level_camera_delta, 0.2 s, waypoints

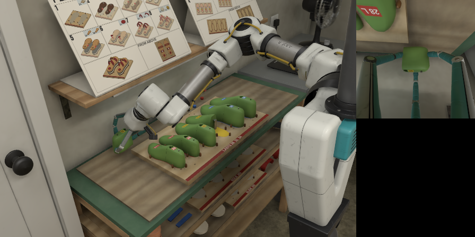R -241 700 1009, -49 76 42, -85 -30 -44, 61, tips 0 -44 199, 38 21 199, -19 11 198. Base. Camera 785, -3 53 85, 100 5 0

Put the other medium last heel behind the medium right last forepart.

R533497443499483497485t500514498i478486495m514493495 B500500500
